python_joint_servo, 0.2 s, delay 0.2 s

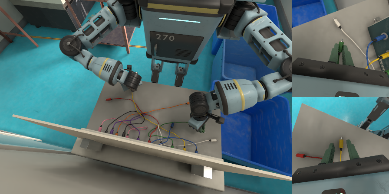R joints 91 42 -102 120 -91 96 44, 284 -219 51, -36 -26 -89, -59 81 0, 35. L joints 109 30 -117 106 -112 83 -44, 477 209 76, 24 36 -90, 83 -56 -1, 13. Torso joints 491. Base. Camera 675 -15 765, -42 -12 -90, -21 98 -3
right.servo_j([1.584, 0.734, -1.785, 2.092, -1.587, 1.677, 0.770])
right.gripper.move(0.035)
left.servo_j([1.898, 0.523, -2.043, 1.845, -1.947, 1.456, -0.765])
left.gripper.move(0.013)
torso.move(0.491)
base.move(0.000, 0.000, 0.000)

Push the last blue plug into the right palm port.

left.servo_j([1.991, 0.593, -2.039, 1.936, -1.969, 1.384, -1.037])
left.gripper.move(0.000)
